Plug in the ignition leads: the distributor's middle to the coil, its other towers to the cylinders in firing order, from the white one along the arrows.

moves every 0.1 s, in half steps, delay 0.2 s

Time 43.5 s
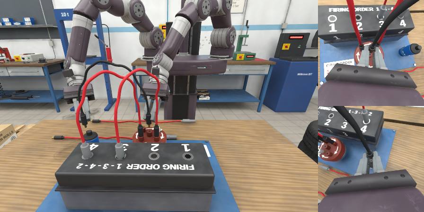C523 R432559368530570436409500458016e439458430 L488558368479571433405500531016e537467438

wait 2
R504496502 L504498502
R506496501 L506498503
hold
Re489500493
L502498502
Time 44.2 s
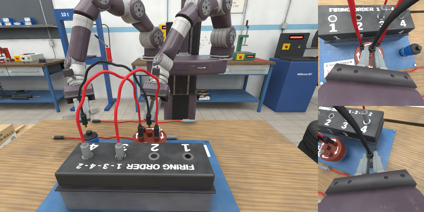C523 R433559368530570436409500458016e439458430 L488558368479571433405500531016e538467438

hold
R503504508498500498500 L500504506
R503508514 L499510512498500502500
R503512514 L499514512
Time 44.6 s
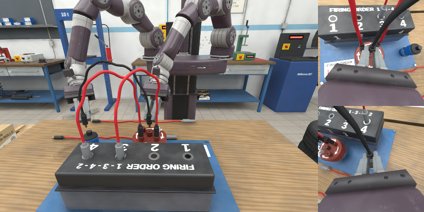C523 R433559368530570436409500458016e439458429 L488558368479571433405500531016e538467438

R503514510 L501514510
R502514506 L502516506
R502512502 L502512504
R502512502 L502512502
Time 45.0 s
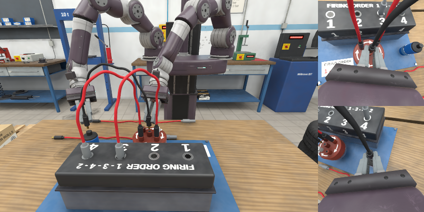C523 R433562370531569435409501458016e437460430 L488561370478571433405500531016e537470439

R504510502 L502512502
R502508502 L502516504
R502508502 L502522502
L502530502
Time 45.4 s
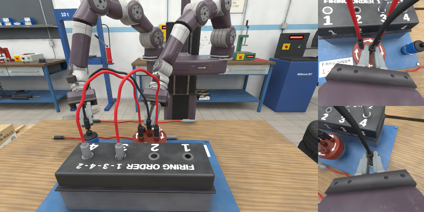C523 R433565370531569435409501458016e437462429 L488564370478571433405500531016e537473439

R502506502 L502534500
R502510502 L500538498
R502516502 L502546498
R502524500 L502550498
